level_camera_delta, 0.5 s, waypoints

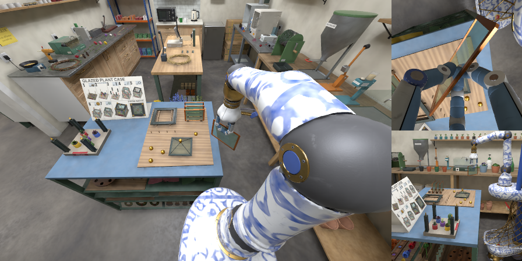R 133 443 390, 2 100 1, -71 2 -70, 0, tips 0 -9 147, 5 5 146, -6 5 145. Base. Head 0 49. Camera 1605, 0 75 66, 100 0 0

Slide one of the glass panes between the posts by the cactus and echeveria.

R499500500500500500507t500517490i483488486m518489488 B513554501 E499500
